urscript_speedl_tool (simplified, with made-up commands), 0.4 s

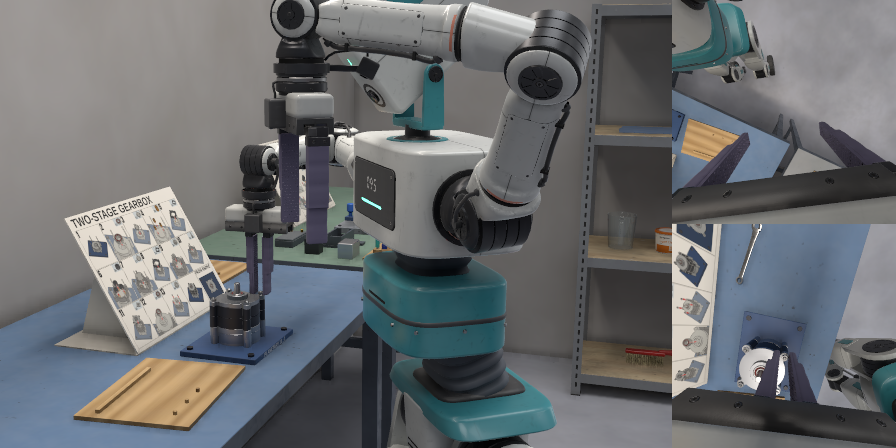R -153 485 1752, 0 100 0, 97 0 -26, 16. L -43 224 1119, 0 100 0, 28 0 -96, 128. Base. Camera 1450, 0 20 98, 100 0 0

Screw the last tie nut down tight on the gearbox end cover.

right: speedl(in_tool([-0.001, 0.000, 0.002, 0.00, 0.00, -1.90]), a=5)
right: rq_move(223)
left: speedl(in_tool([0.000, 0.000, 0.000, 0.00, 0.00, 0.00]), a=5)
left: rq_move(0)
set_base([0.000, 0.000, 0.000])
